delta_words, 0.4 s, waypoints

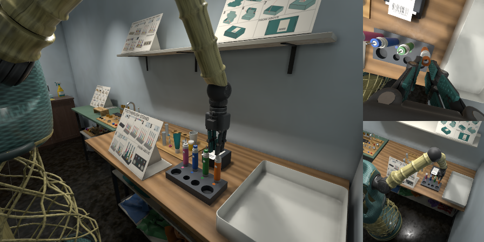R 132 327 614, 0 100 0, 72 0 -70, 19. Base. Camera 1335, -1 32 95, 100 2 0

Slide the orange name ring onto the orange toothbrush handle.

R right 1 down 27 tipaway 0 close 19 B500500500
